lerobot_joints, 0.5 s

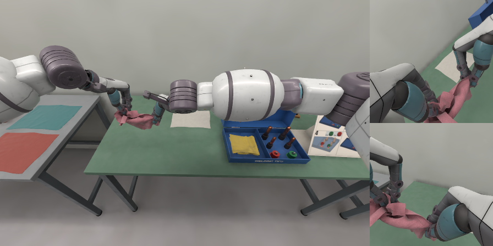R joints 109 32 -94 118 -136 62 -75, 655 129 229, -2 46 -89, 100 4 0, 0, tips 22 52 155, 33 65 156, 7 61 154. L joints 104 69 -78 121 68 -63 36, 668 256 275, 1 0 -100, -94 35 -1, 0, tips 22 -49 154, 31 -67 156, 6 -62 155. Torso joints 479. Base. Head 0 44. Camera 199 0 646, 72 0 -69, 0 -100 0
{"right_j1.pos": 108.6, "right_j2.pos": 31.9, "right_j3.pos": -93.9, "right_j4.pos": 118.4, "right_j5.pos": -136.1, "right_j6.pos": 62.2, "right_j7.pos": -74.7, "right_grip.pos": 0, "right_thumb_x.pos": 22.5, "right_thumb_y.pos": 52.0, "right_thumb_z.pos": 154.5, "right_index_x.pos": 32.5, "right_index_y.pos": 65.5, "right_index_z.pos": 155.9, "right_middle_x.pos": 6.5, "right_middle_y.pos": 61.4, "right_middle_z.pos": 153.9, "left_j1.pos": 104.4, "left_j2.pos": 68.6, "left_j3.pos": -78.4, "left_j4.pos": 121.4, "left_j5.pos": 67.6, "left_j6.pos": -63.0, "left_j7.pos": 36.3, "left_grip.pos": 0, "left_thumb_x.pos": 21.8, "left_thumb_y.pos": -48.8, "left_thumb_z.pos": 154.1, "left_index_x.pos": 30.5, "left_index_y.pos": -67.0, "left_index_z.pos": 155.5, "left_middle_x.pos": 5.5, "left_middle_y.pos": -62.0, "left_middle_z.pos": 155.4, "t1.pos": 479.1, "forward.pos": 0.0, "left.pos": 0.0, "turn_left.pos": 0.0, "pan.pos": 0.0, "tilt.pos": 44.0}

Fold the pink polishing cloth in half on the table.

{"right_j1.pos": 114.0, "right_j2.pos": 30.6, "right_j3.pos": -93.1, "right_j4.pos": 118.1, "right_j5.pos": -129.2, "right_j6.pos": 64.9, "right_j7.pos": -77.9, "right_grip.pos": 0, "right_thumb_x.pos": 24.3, "right_thumb_y.pos": 79.8, "right_thumb_z.pos": 143.7, "right_index_x.pos": 28.8, "right_index_y.pos": 45.7, "right_index_z.pos": 147.9, "right_middle_x.pos": 6.9, "right_middle_y.pos": 54.6, "right_middle_z.pos": 150.4, "left_j1.pos": 105.6, "left_j2.pos": 68.6, "left_j3.pos": -77.6, "left_j4.pos": 121.2, "left_j5.pos": 69.2, "left_j6.pos": -64.2, "left_j7.pos": 35.6, "left_grip.pos": 0, "left_thumb_x.pos": 24.7, "left_thumb_y.pos": -76.4, "left_thumb_z.pos": 143.5, "left_index_x.pos": 29.0, "left_index_y.pos": -48.5, "left_index_z.pos": 147.6, "left_middle_x.pos": 6.6, "left_middle_y.pos": -52.2, "left_middle_z.pos": 150.4, "t1.pos": 478.5, "forward.pos": -0.2, "left.pos": 0.0, "turn_left.pos": 0.0, "pan.pos": 0.0, "tilt.pos": 44.0}
